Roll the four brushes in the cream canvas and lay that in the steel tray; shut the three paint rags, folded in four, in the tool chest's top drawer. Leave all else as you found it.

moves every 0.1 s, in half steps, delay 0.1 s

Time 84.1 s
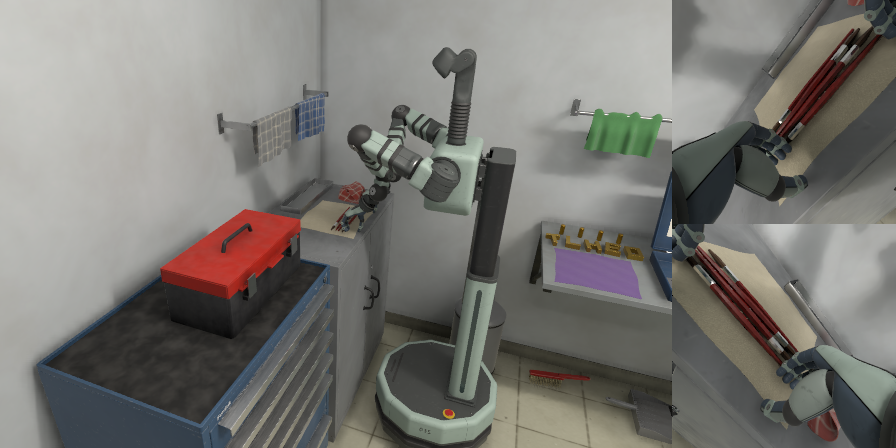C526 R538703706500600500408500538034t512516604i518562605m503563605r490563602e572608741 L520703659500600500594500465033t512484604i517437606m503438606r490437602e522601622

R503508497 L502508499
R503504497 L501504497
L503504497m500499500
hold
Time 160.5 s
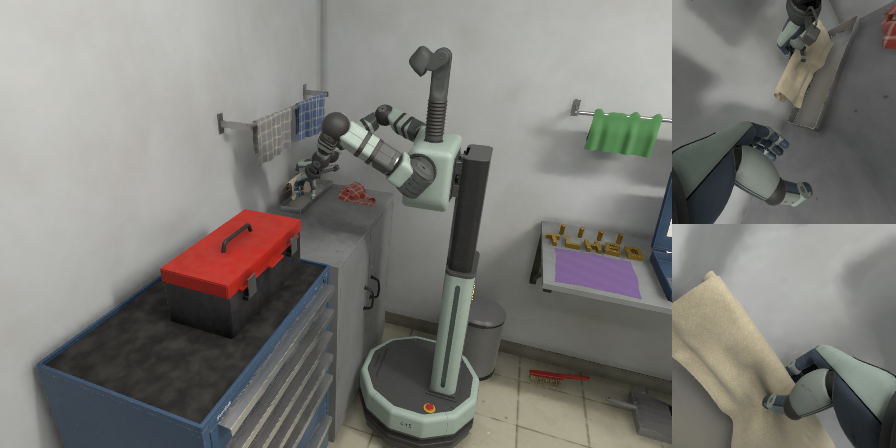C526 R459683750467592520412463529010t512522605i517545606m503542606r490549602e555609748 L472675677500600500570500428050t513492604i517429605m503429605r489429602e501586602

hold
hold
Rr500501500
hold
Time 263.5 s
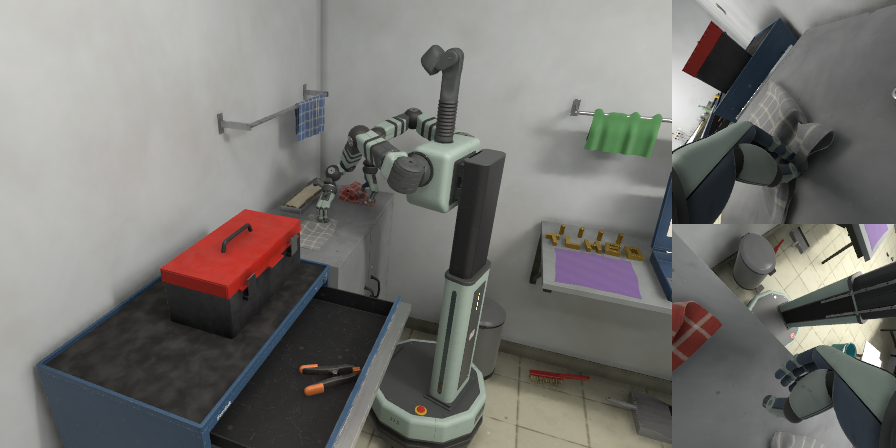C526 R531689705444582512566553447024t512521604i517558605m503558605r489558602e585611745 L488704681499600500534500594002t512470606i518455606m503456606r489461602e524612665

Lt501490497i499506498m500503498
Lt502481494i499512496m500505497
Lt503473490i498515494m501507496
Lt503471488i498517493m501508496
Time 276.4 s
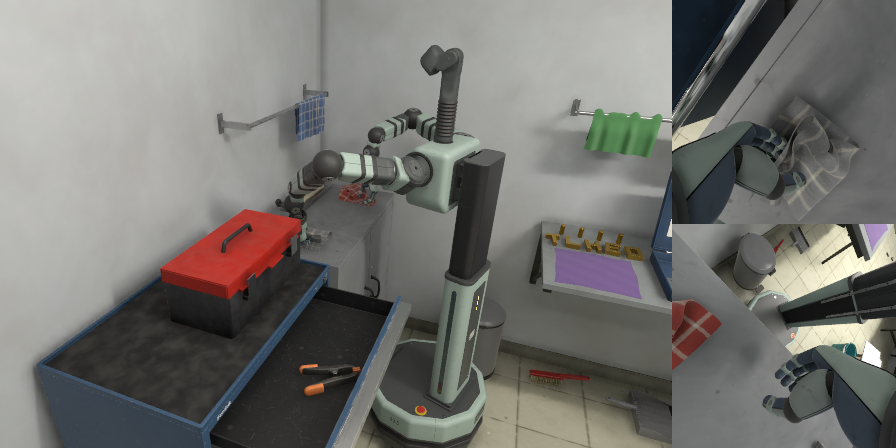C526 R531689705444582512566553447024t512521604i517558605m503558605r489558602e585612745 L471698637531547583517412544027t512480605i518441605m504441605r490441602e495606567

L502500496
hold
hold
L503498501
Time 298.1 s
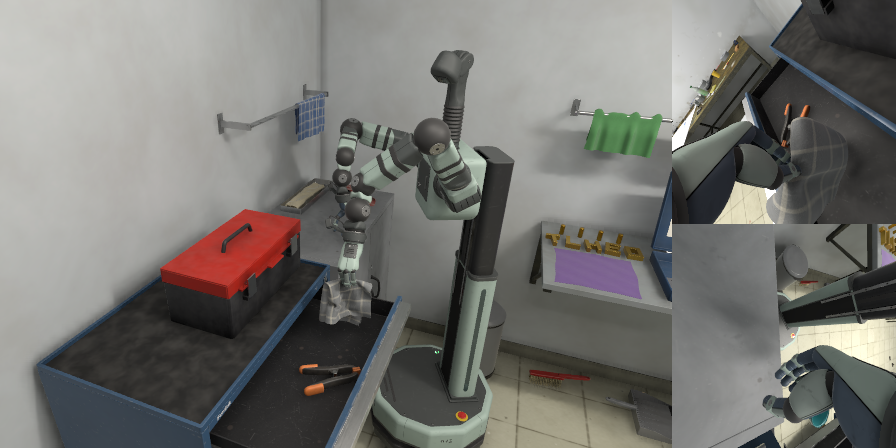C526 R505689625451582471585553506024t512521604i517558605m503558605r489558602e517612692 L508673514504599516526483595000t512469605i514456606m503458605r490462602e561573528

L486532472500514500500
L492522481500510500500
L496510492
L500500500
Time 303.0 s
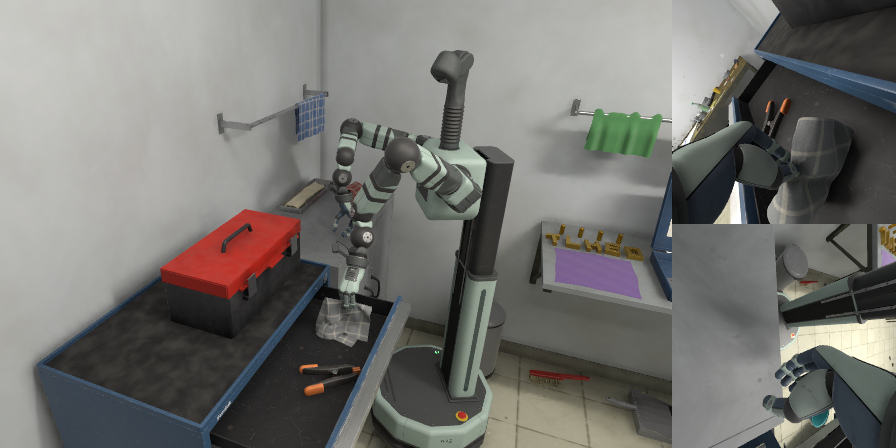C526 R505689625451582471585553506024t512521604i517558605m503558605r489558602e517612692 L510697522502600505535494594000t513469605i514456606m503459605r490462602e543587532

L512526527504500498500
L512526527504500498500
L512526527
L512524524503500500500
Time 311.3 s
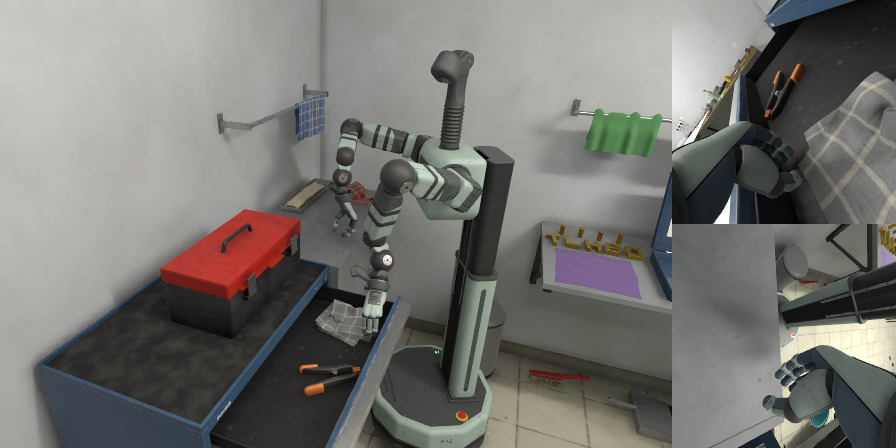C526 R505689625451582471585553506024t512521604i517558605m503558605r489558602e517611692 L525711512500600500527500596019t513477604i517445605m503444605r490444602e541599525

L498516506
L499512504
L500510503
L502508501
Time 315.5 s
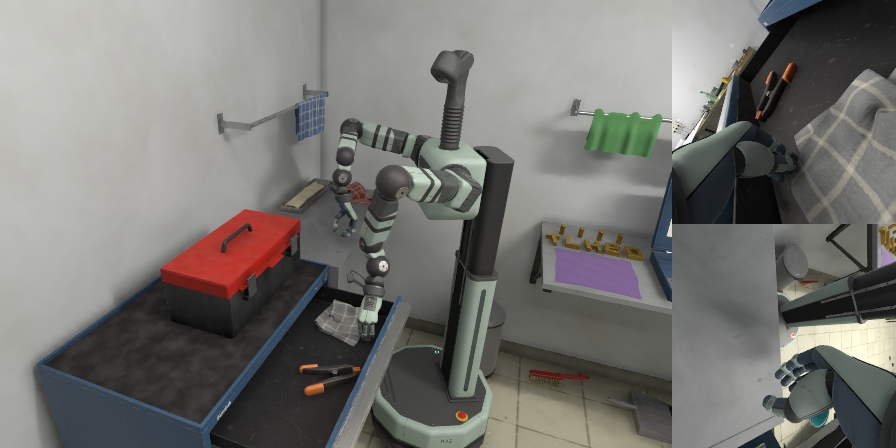C526 R505689625451582471585553506024t512521604i517558605m503558605r489558602e517611692 L522715511500600501530499596000t513461605i518456606m505462605r490462602e539602525

L485496496499514502500
L485498496500514500500t500502500i500502500m499496500r500496500
L485498496500514500500
L485498496500514500500i500503499
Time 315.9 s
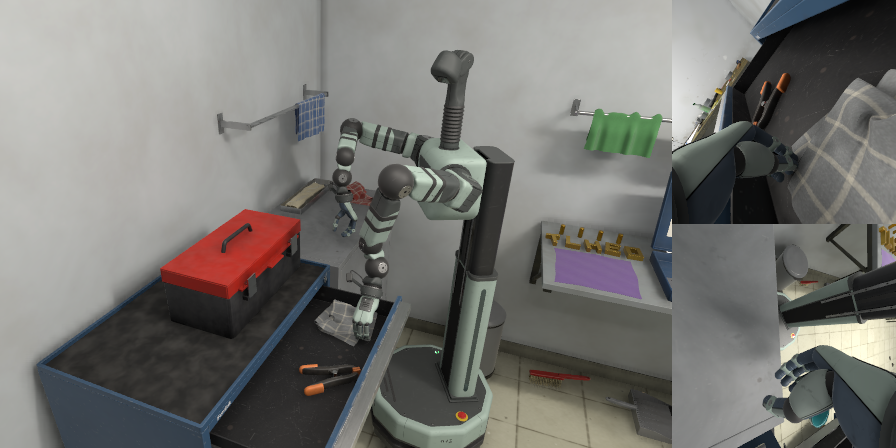C526 R505689625451582471585553506024t512521604i517558605m503558605r489558602e517611692 L518714510500600500538500593000t513462605i518455606m504462605r490461602e540601524

L485496496500514500500t501482493i499513495m500506498r500503500
L485496496500514500500
L490498497500510500500r500503500
L491498498500508500500
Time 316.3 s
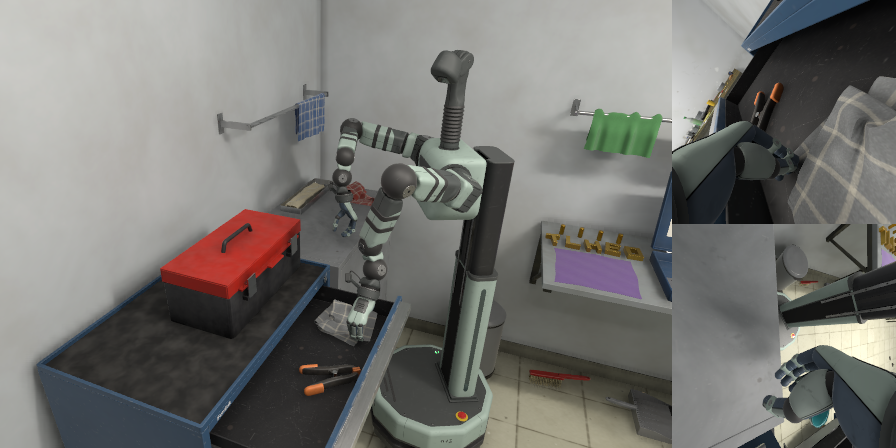C526 R505689625451582471585553506024t512521604i517558605m503558605r489558602e517611692 L515714509500600500548500588000t512461605i519459605m503461605r489461602e542600522

hold
Lt501501500i498499500m500497500r500496500
Lt501502500
Lt500502499i499499500m500497500
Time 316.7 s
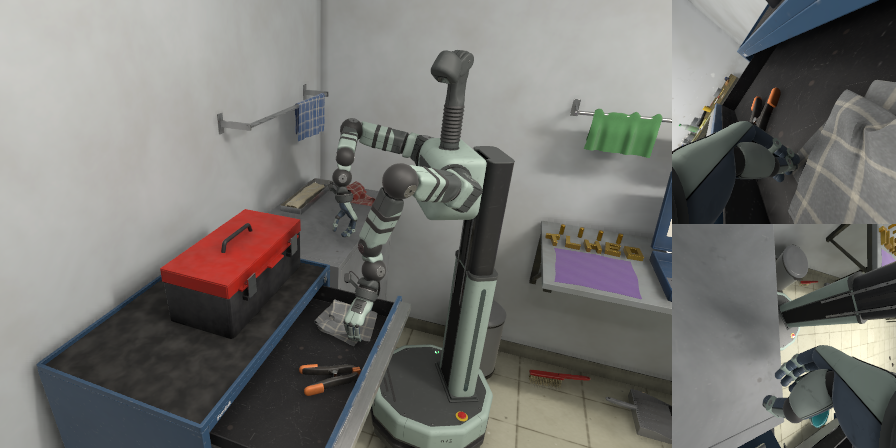C526 R505689625451582471585553506024t512521604i517558605m503558605r489558602e517611692 L513714508500600500550500586000t512463605i519458605m503460605r490460602e542600522

Lt500500499
Lt500498499
Lt501496499i501500500m500501500
Lm500501500
Lt501497499i500499500
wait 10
Lt500497499
hold
hold
hold
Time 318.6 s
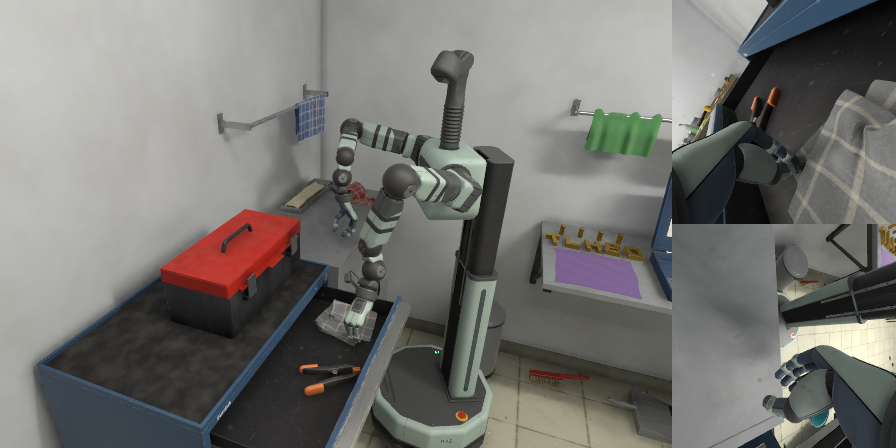C526 R505689625451582471585553506024t512521604i517558605m503558605r489558602e517611692 L514714508500600500550500586000t511466605i518459605m503459605r489458602e542600522

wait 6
L505492504500496500500t501498499i501498501m500500499r500499500
L509486507500494500500t500504500i502489503m500493501r500493501
L511482511499490502500t500514500i501482502m499485501r500485501
L515480514499486502500t500519500i500481501m500482501r500482500
L519484515500486500500i499488498m500486499
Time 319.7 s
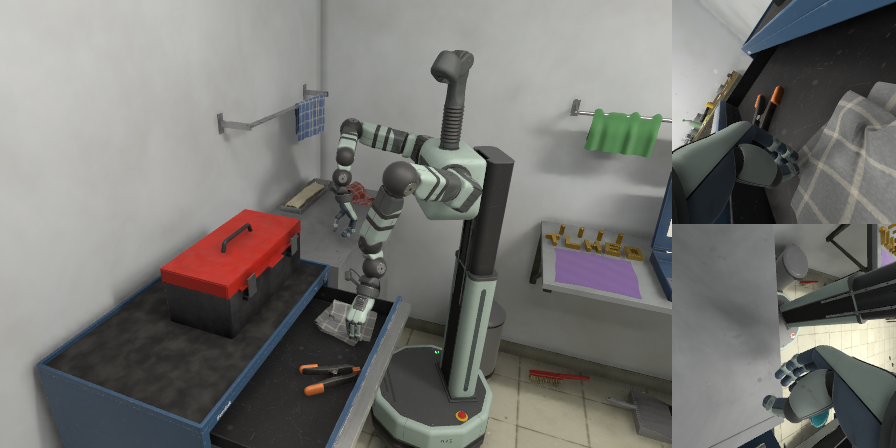C526 R505689625451582471585553506024t512521604i517558605m503558605r489558602e517611692 L515712509500600500547500589005t511469604i520450607m503452606r489451603e542599523

L522488514500488500500t501509500i499492498m501492499r500492499
L523494513500488500500t501503500
L524498511500490500500i499498500
L526500512498490499500i499500500m500499500
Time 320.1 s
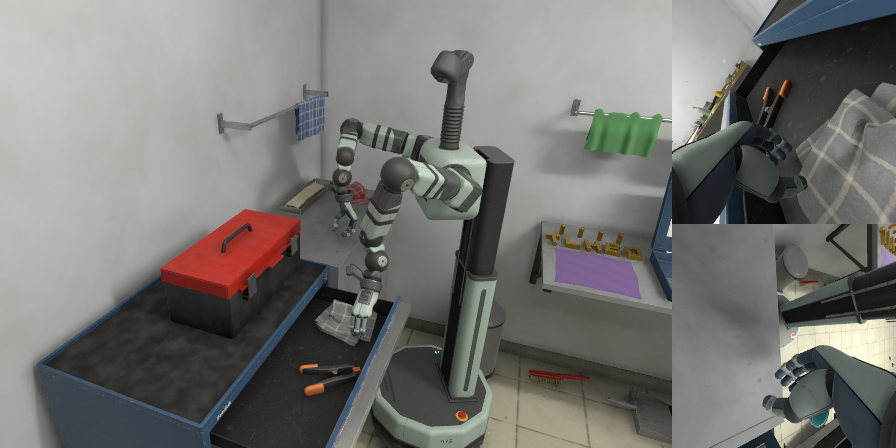C526 R505689625451582471585553506024t512521604i517558605m503558605r489558602e517611692 L519710512500600500538500593034t512484604i518437605m503438605r489437602e541597525

L526500512498490499500
L521504509500492500500
L517510508500494500500
L511514506
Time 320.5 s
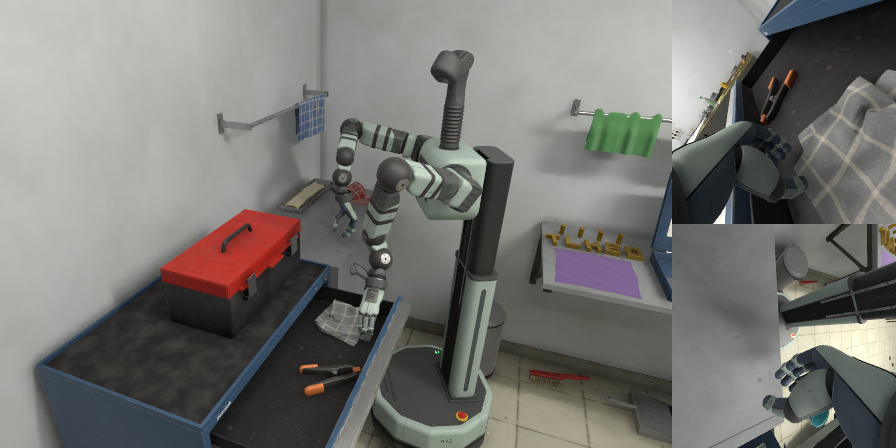C526 R505689625451582471585553506024t512521604i517558605m503558605r489558602e517611692 L524710514500600500531500595034t512484604i518437605m503437605r489437602e539598527

L505516504
L502516501
L502514501
L503512502
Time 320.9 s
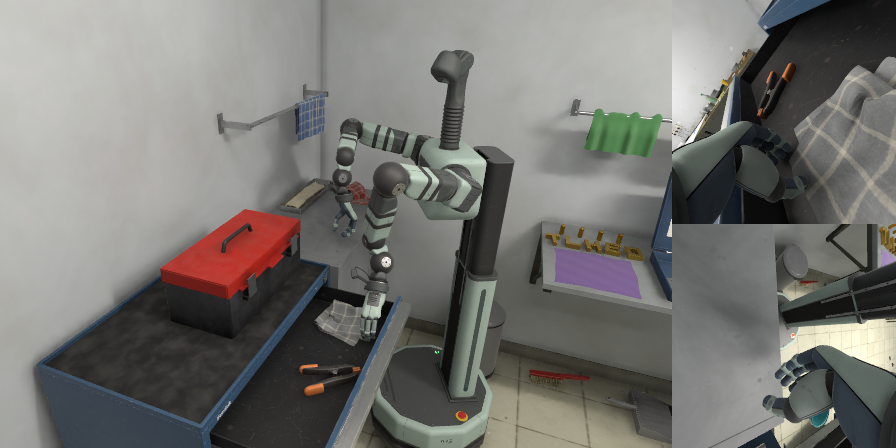C526 R505689625451582471585553506024t512521604i517558605m503558605r489558602e517611692 L525714515500600500530500595034t512484604i518437605m503437605r489437602e536603528

L502508501
L502506501
L502504501
hold
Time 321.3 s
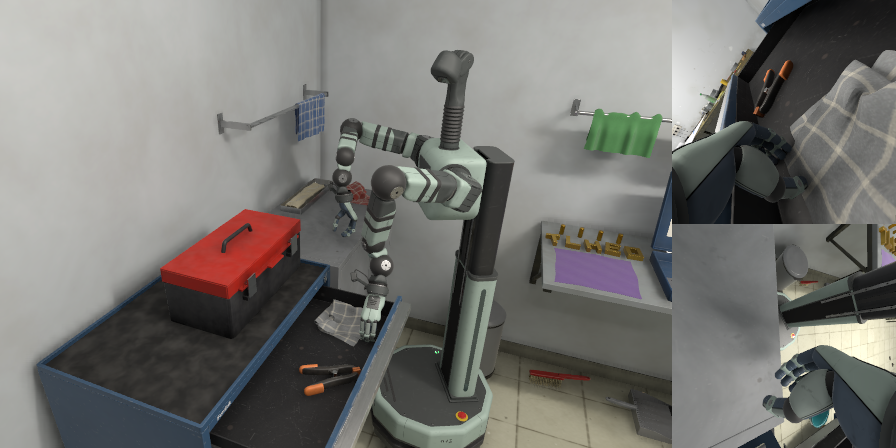C526 R505688625451582471585553506024t512521604i517558605m503558605r489558602e517611692 L525716515500600500530500595034t512485604i518437605m503437605r489437602e536604528

Lt501499500
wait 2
Lt501496500i500504500m500503500r500503500
Lt501495500i500505500m500505500r500505500
Li500505500
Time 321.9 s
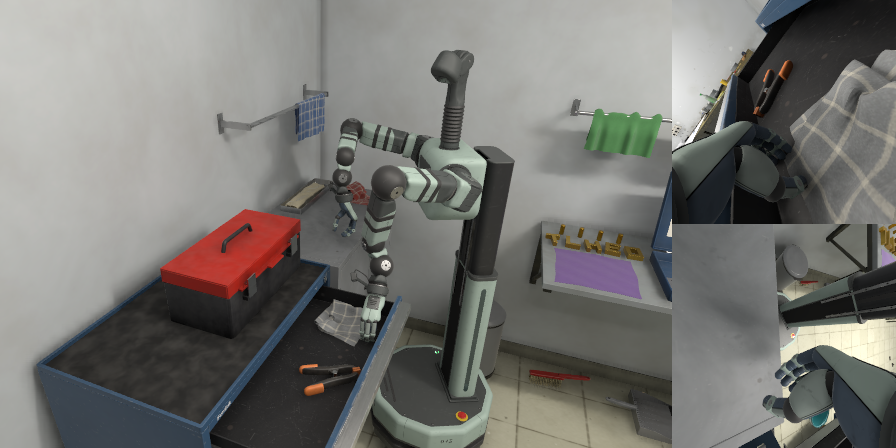C526 R505689625451582471585553506024t512521604i517558605m503558605r489558602e517612692 L525716515500600500530500595031t512483604i517439605m503439605r489438602e536604528

Lt500496500i500506500m500504500r500505500
Lt500496500i500506500m500504500r500505500
Lt500496500i500506500m500504500r500505500
Lt500495500i500506500m500504500r500505500
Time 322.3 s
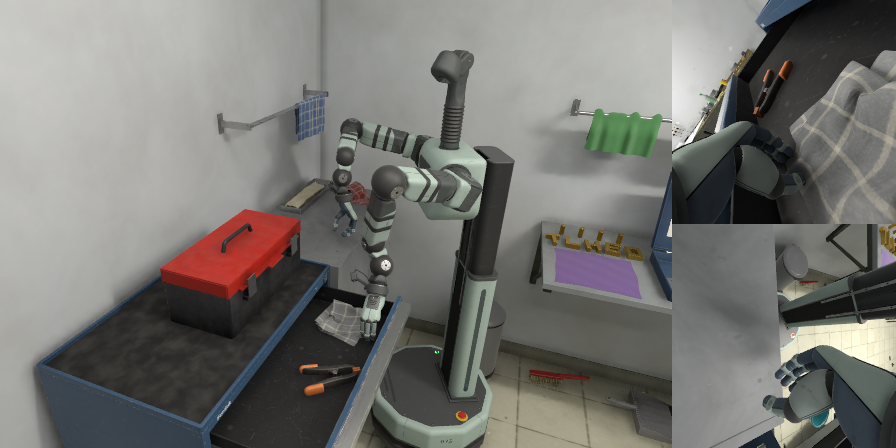C526 R505689625451582471585553506024t512521604i517558605m503558605r489558602e517611692 L525716515500600500530500595021t512479605i517447606m503445605r489445602e536604528

Lt500495500i500506500m500504500r500505500
Lt500495500i500506500m500504501r500505500
Lt501495500i500506500m500504501r500505500
Lt501494500i500507500m500505500r500505500
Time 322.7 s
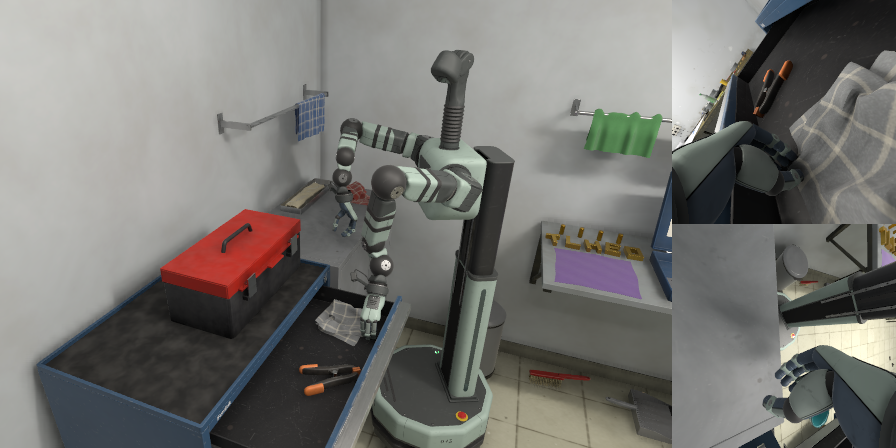C526 R505689625451582471585553506024t512521604i517558605m503558605r489558602e517611692 L524716515500600500530500595011t512475605i517453606m503449605r489451602e536604528

L504504501t500494500i500507499m500506500r500505500
L504504501t500494500i500507498m500505500r500505500
Lt500493500m500505500r500505500
Lt500497499m500506499r500505500
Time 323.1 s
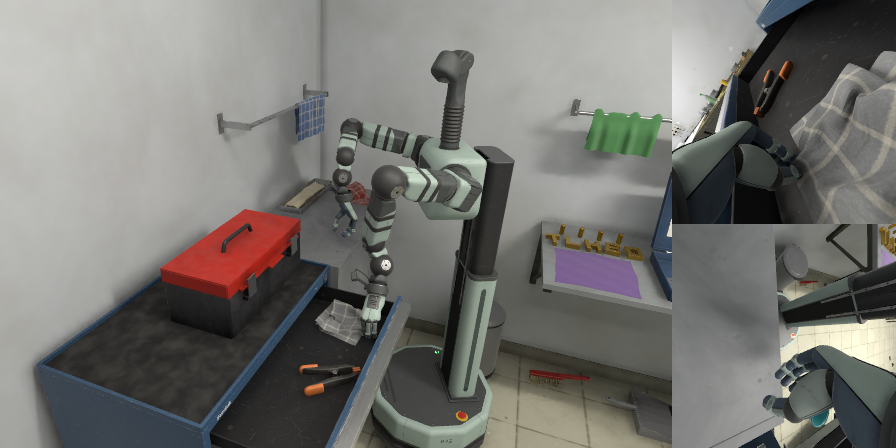C526 R505689626451582471585553506024t512521604i517558605m503558605r489558602e517611692 L525716515500600500530500595002t513472605i518459605m503454606r489457602e536604528

Lm500507499r500504500
Lt500491498m500502499
Lt501483495i499508497m500502498
Lt502475491i498512495m501504497
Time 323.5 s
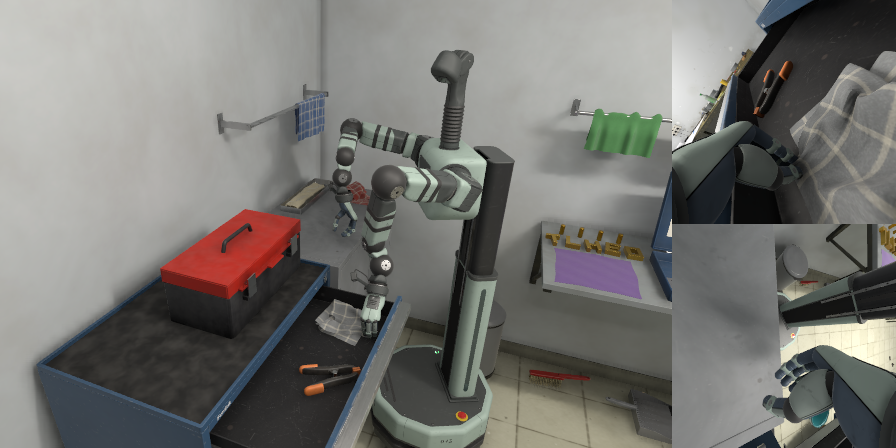C526 R505689625451582471585553506024t512521604i517558605m503558605r489558602e517612692 L525716515500600500530500595000t512471605i518459605m503459606r489461602e536604528

Lt503473489i498514494
Lm501506497
hold
hold
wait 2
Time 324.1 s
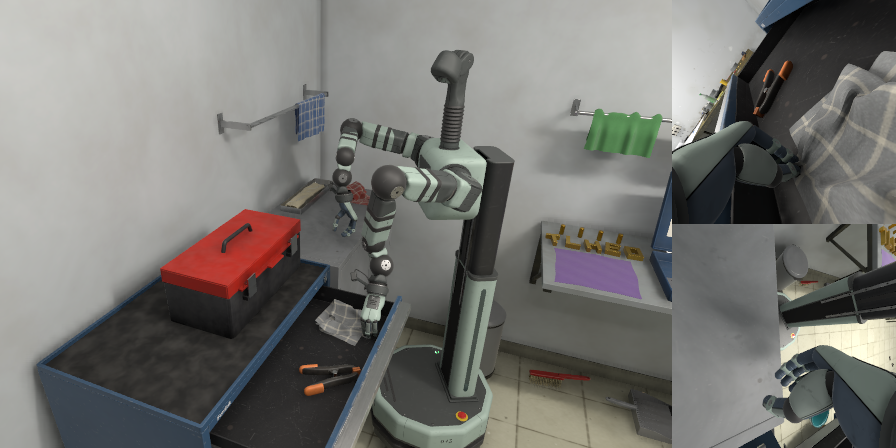C526 R505689626451582471585553506024t512521604i517558605m503558605r489558602e517611692 L525716515500600500530500595000t511469605i518459605m504458605r489461602e536604528

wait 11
L503502500
L501498498
L501494498
L500488500
L500484500
L499484502
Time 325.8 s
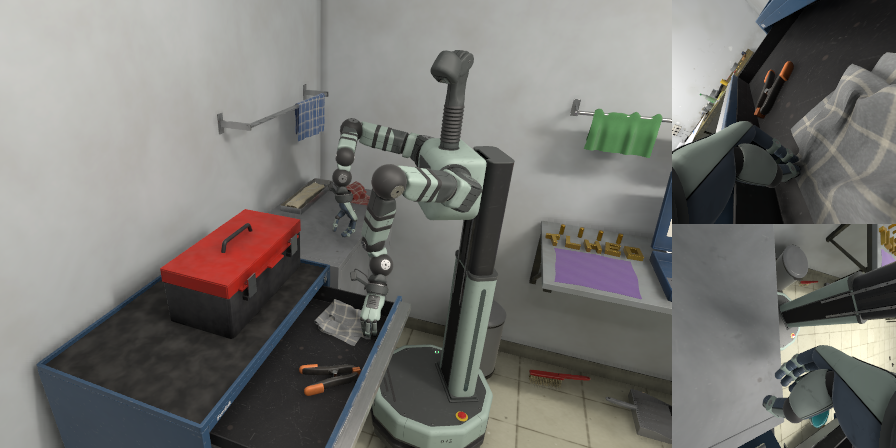C526 R505689625451582471585553506024t512521604i517558605m503558605r489558602e517611692 L524715515500600500530500595000t511469605i518459605m504458606r489461602e537602528

L499488502
L499492502
L500494500
hold
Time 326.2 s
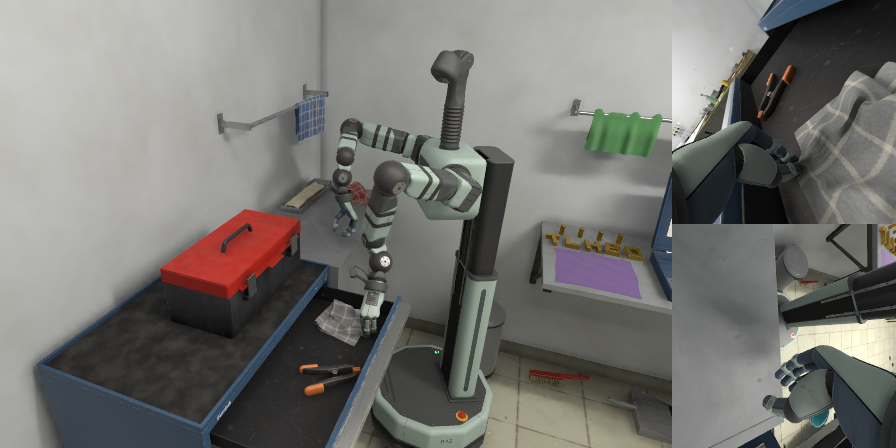C526 R505688625451582471585553506024t512521604i517558605m503558605r489558602e517611692 L524713515500600500530500595000t511469605i518459605m504458606r489461602e537601528

hold
hold
L499500502502502501500
L496500502503504500500
L493498499503506500500
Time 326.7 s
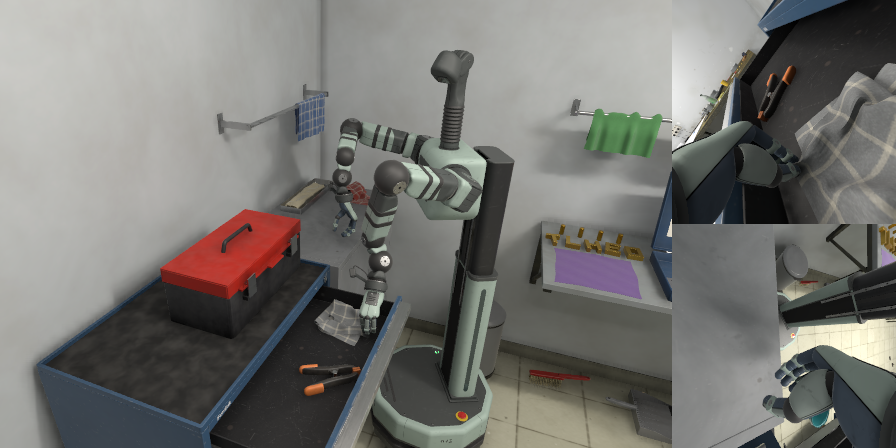C526 R505689625451582471585553506024t512521604i517558605m503558605r489558602e517611692 L523713515500600501531499595000t511469605i518459605m504458606r489461602e538600527

L490498500503508500500
L488500499504508498500
L490500500504508498500
L490498500504508498500
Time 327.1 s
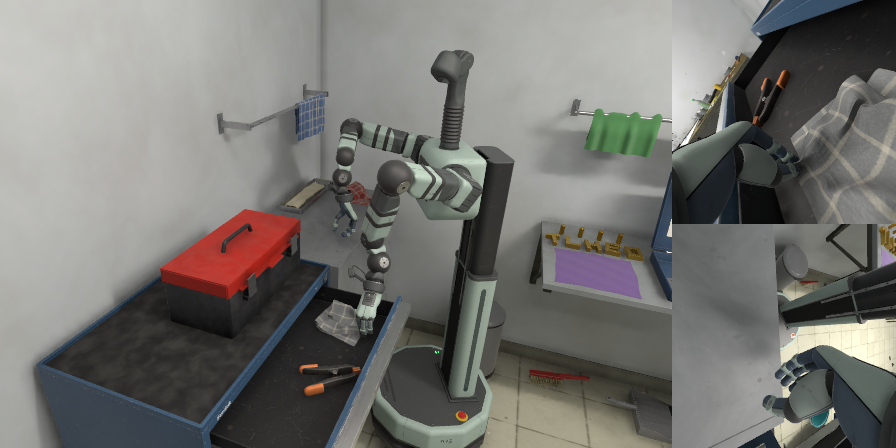C526 R505689625451582471585553506024t512521604i517558605m503558605r489558602e517611692 L521713514501600503535497593000t511469605i518459605m504458606r489461602e540599526

L490498500504508498500m500507496
L489500501504510498500
L489500501504510498500
L490498500506508499500
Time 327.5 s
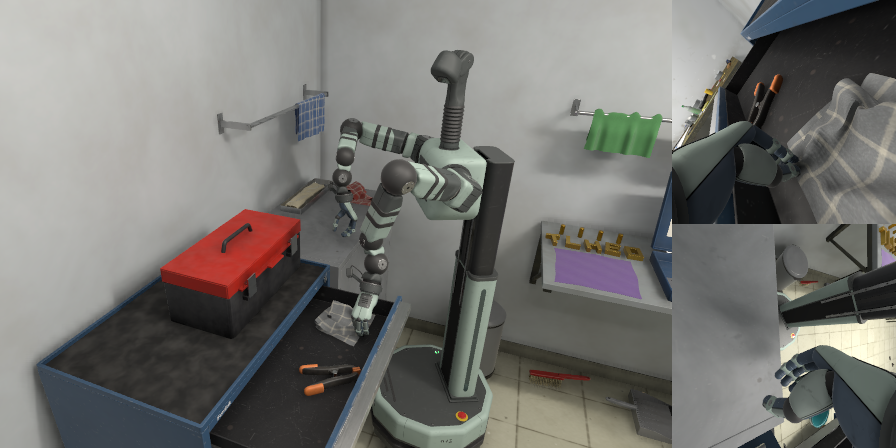C526 R505689625451582471585553506024t512521604i517558605m503558605r489558602e517611692 L518713514503600506541493591000t511469605i517459605m504458606r489461602e542598524

L490498500506508499500e512502484
L493500499503506500500e509502489
L494500501501504498500e502502497
hold
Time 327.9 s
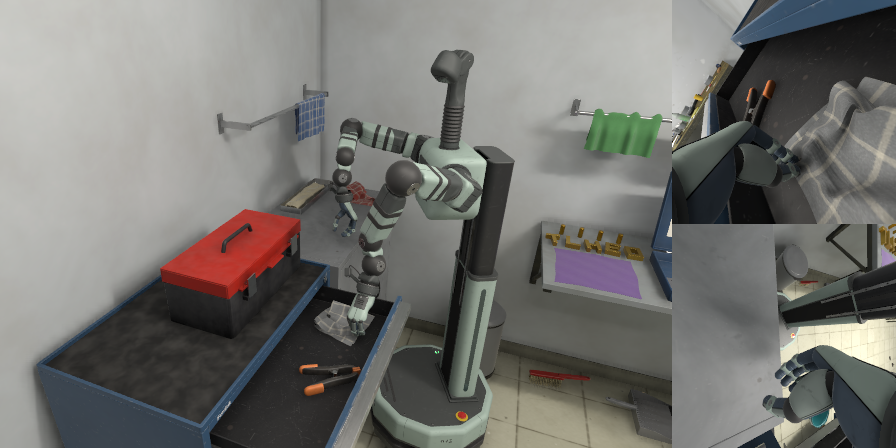C526 R505689625451582471585553506024t512521604i517558605m503558605r489558602e517612692 L516713514505599509547490588000t511469605i517459605m504458606r489461602e544598521

hold
hold
L502498501
Lt503482493i499508497m500502498r500496500
Lt502497497i500495500m499492499r500491501
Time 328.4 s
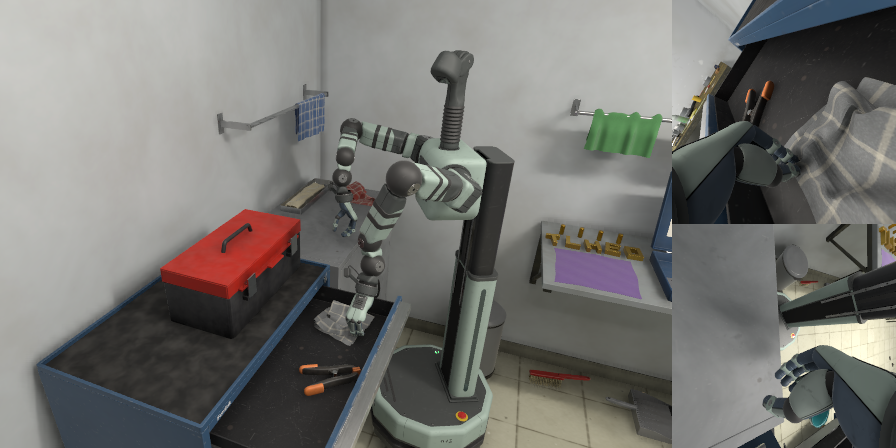C526 R505689625451582471585553506024t512521604i517558605m503558605r489558602e517612692 L516713514505599509547490588000t511469605i517459605m504457606r489461602e544598521

Lt502509499i500489500m500489500r499483501
Lt502512500i500483501m500487500r500484500
Lt501513501i500485500m500489501
Lt500506500i500491499m500494500r501494499
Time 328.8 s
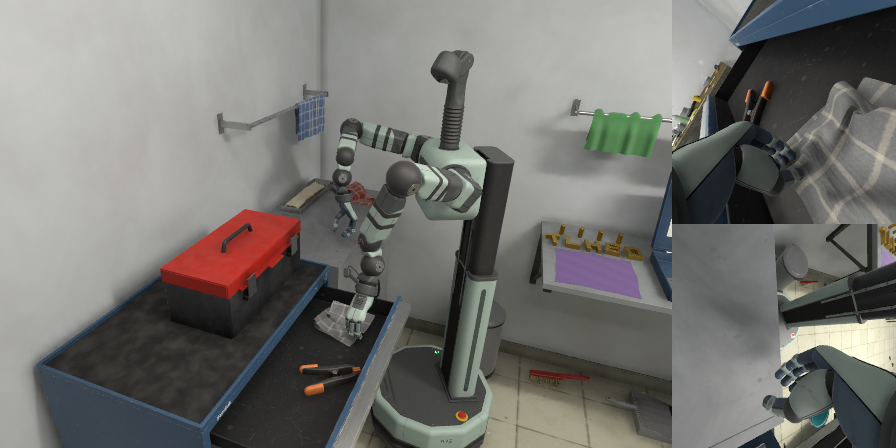C526 R505689625451582471585553506024t512521604i517558605m503558605r489558602e517612692 L515713514505599509547490588018t513477604i517447606m504445605r489445603e544598521

hold
hold
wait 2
L502500501
hold
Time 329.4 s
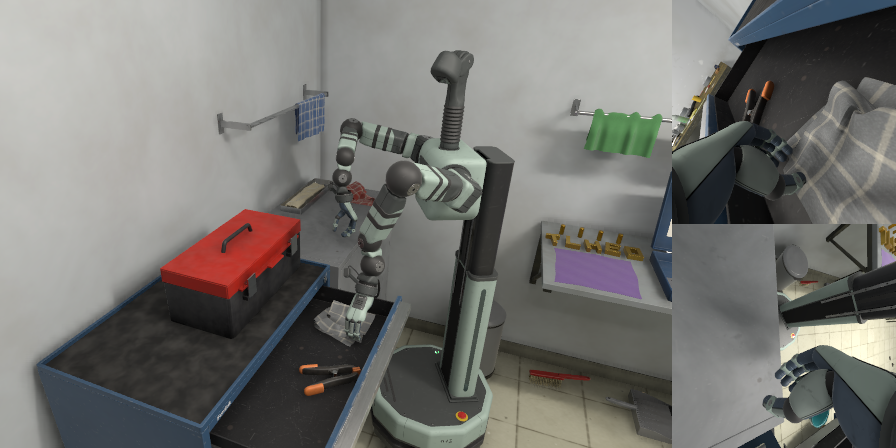C526 R505689625451582471585553506024t512521604i517558605m503558605r489558602e517612692 L515713514505599509547490588026t513480604i517441605m504441605r490441602e544598521

hold
L502500501
hold
hold
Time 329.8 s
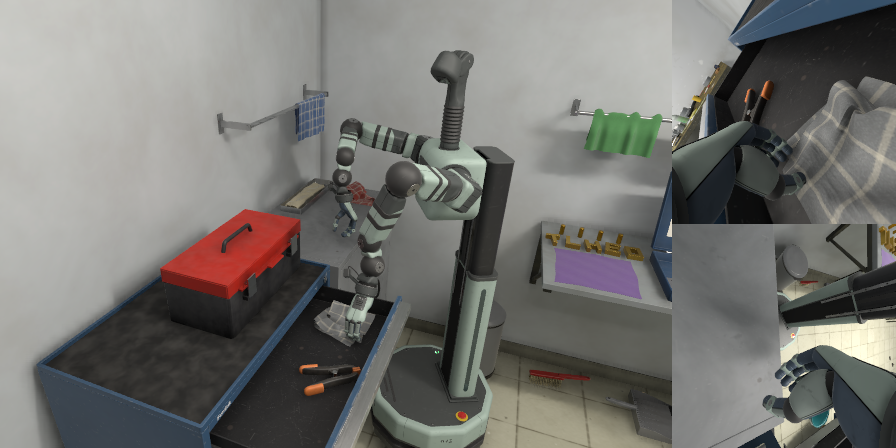C526 R505689625451582471585553506024t512521604i517558605m503558605r489558602e517612692 L515714513505599509547490588026t513480604i517441605m504441605r490441602e544599521

hold
L502500501
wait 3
L501496498
L501494496
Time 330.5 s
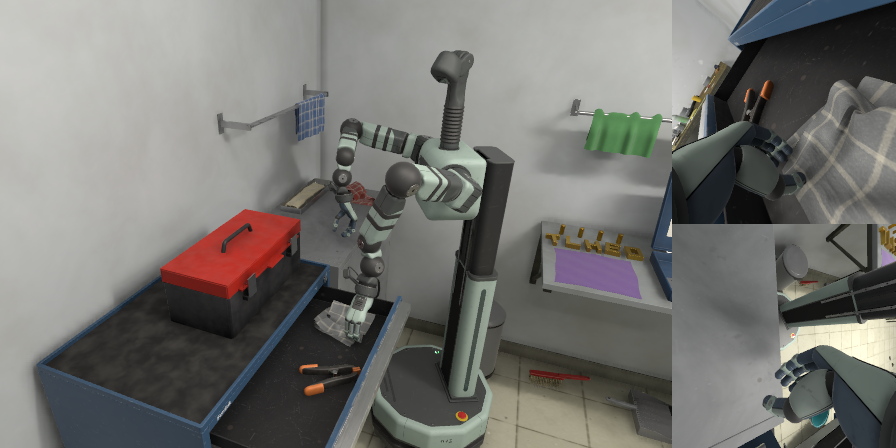C526 R505689625451582471585553506024t512521604i517558605m503558605r489558602e517612692 L515714513505599509547490588026t513480604i517441605m504441605r490441602e544599521

L499492492
L497490488
L497490485
L498488486
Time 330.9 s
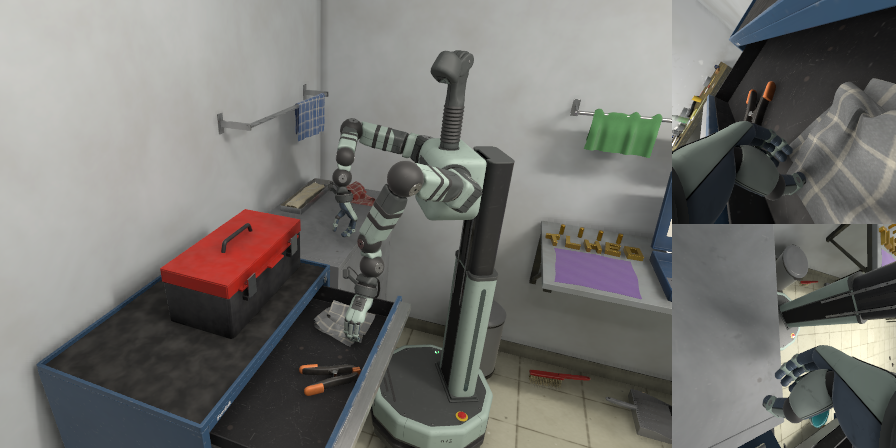C526 R505689625451582471585553506024t512521604i517558605m503558605r489558602e517612692 L515713511505599509547490588026t513480604i517441605m504441605r490441602e545598520

L500482487
L501476488
L502472491
L504466495
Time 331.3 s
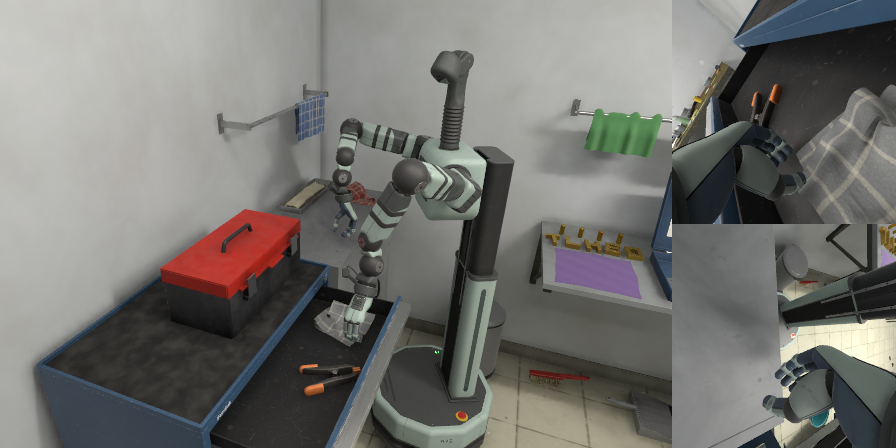C526 R505689625451582471585553506024t512521604i517558605m503558605r489558602e517612692 L514709508505599509547490588026t513480604i517441605m504441605r490441602e548595518

L505458504500498500500
L504454511
L505448516500498500500
L505446519500496500500
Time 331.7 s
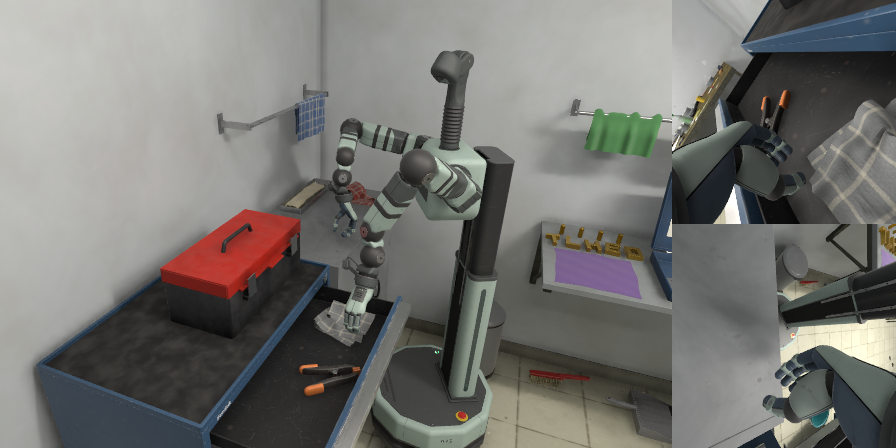C526 R505689625451582471585553506024t512521604i517558605m503558605r489558602e517612692 L515700508505599509546489588026t513480604i517441605m504441605r490441602e554587520

L506446522500496500500
L506448522500496500500
L505456516500496500500
L505468514
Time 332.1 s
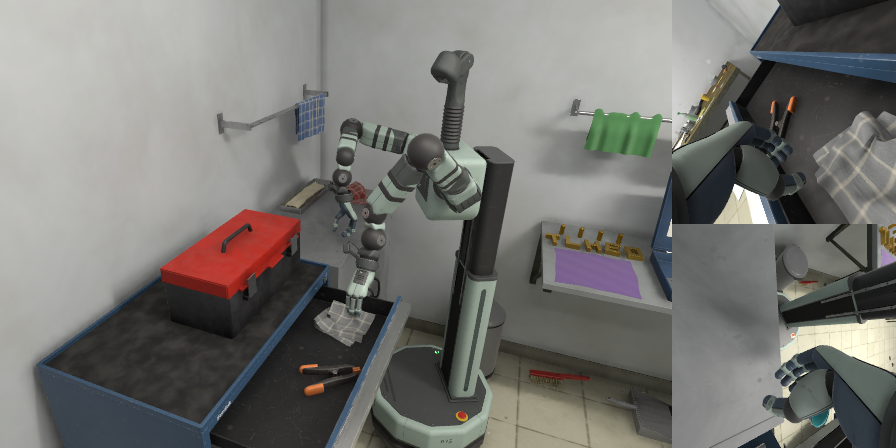C526 R505689625451582471585553506024t512521604i517558605m503558605r489558602e517612692 L515690512505599510544489589026t513480604i517441605m504441605r490441602e557580523

L502482507
hold
hold
L503500502
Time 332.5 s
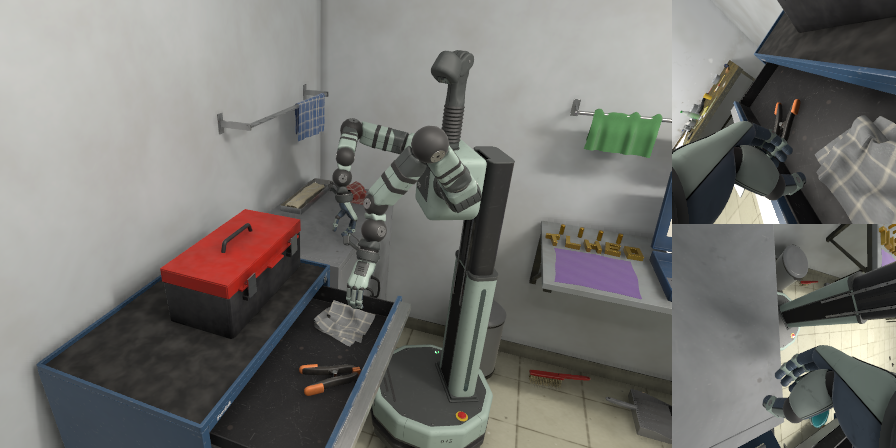C526 R505689625451582471585553506024t512521604i517558605m503558605r489558602e517612692 L516686513504599510543489590026t513480604i517441605m504441605r490441602e559577524

L505498504500498500500
L509492512500492500500
L514486521503486500500
L523478533504476501500
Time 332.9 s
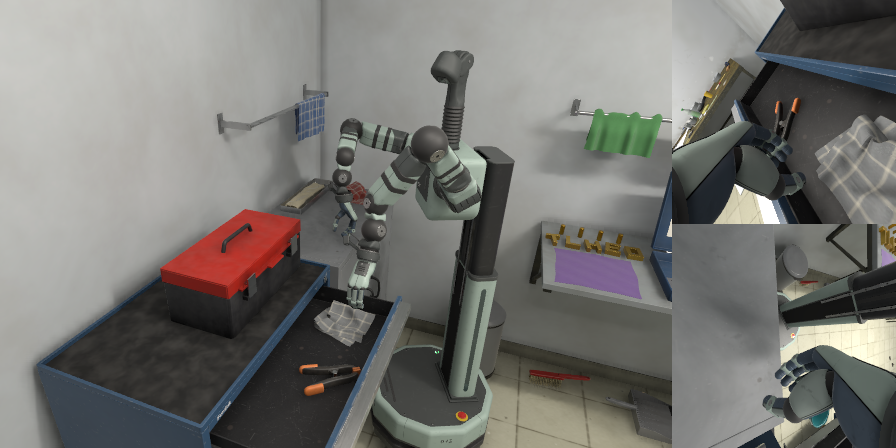C526 R505689625451582471585553506024t512521604i517558605m503558605r489558602e517612692 L516685514504599510541489591026t513480604i517441605m504441605r490441602e559577525

L530472543506468499500e500480523
L533468546506466499500
L533470546506466499500
L533470546507466501500
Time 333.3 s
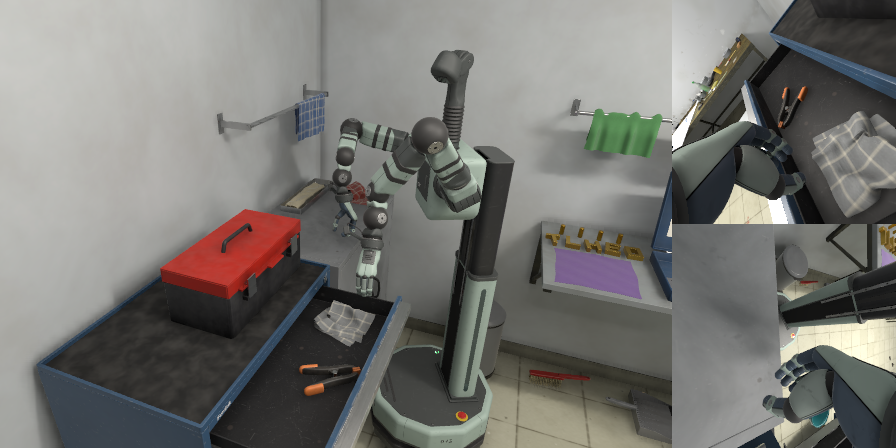C526 R505688625451582471585553506024t512521604i517558605m503558605r489558602e517611692 L521680523502599515521485597026t513480604i517441605m504441605r490441602e560572530

L533470548508464499500
L533470548508464499500
L533470546507466498500
L533470546506466499500
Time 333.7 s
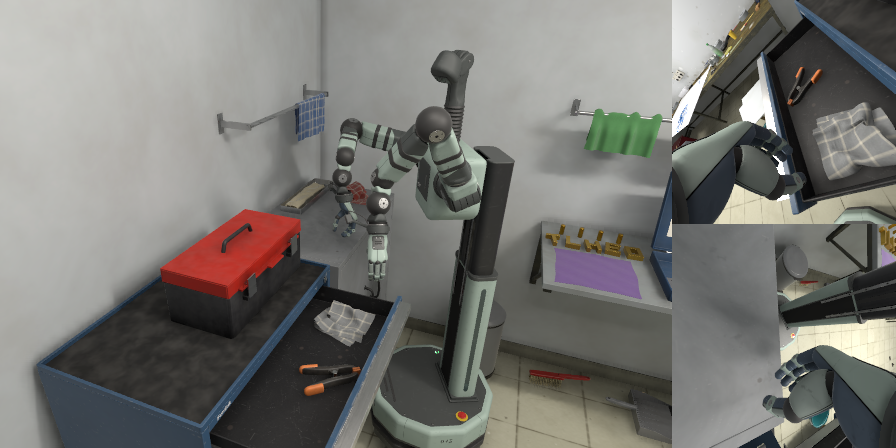C526 R505689625451582471585553506024t512521604i517558605m503558605r489558602e517611692 L528674533497598520495480598026t513480604i517441605m504441605r490441602e563567535

L531470544507466501500
L525476537506472499500
L520482526504480498500
L512492514503490500500
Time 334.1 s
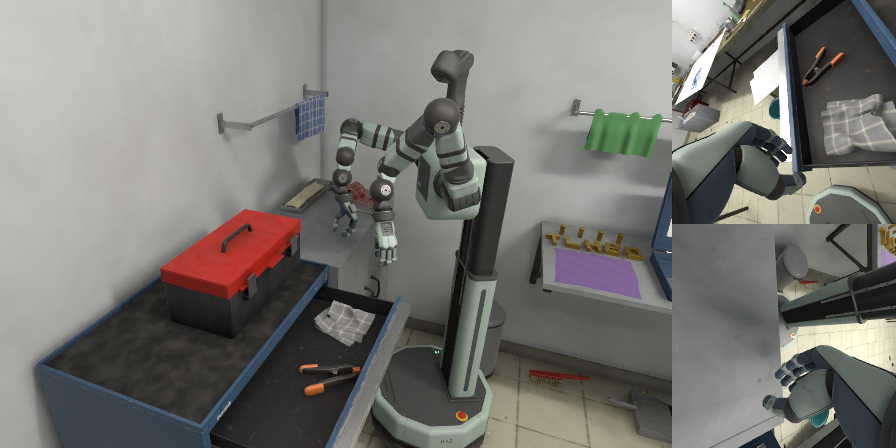C526 R505689625451582471585553506024t512521604i517558605m503558605r489558602e517611692 L534668542492597523472475593026t513480604i517441605m504441605r490441602e568563539

hold
hold
hold
L502498501 B500500497
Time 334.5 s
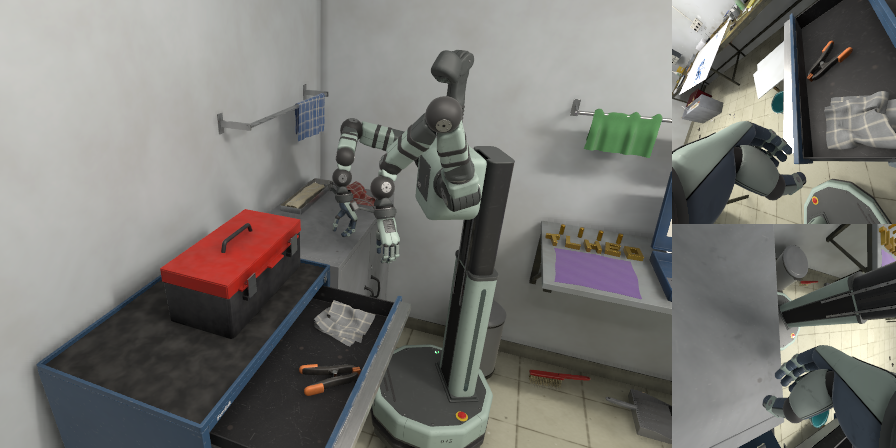C526 R505689625451582471585553506024t512521604i517558605m503558605r489558602e517611692 L535667544491597524468474591026t513480604i517441605m504441605r490441602e569562539

B501498489
B502496477
B503495465
B504494453
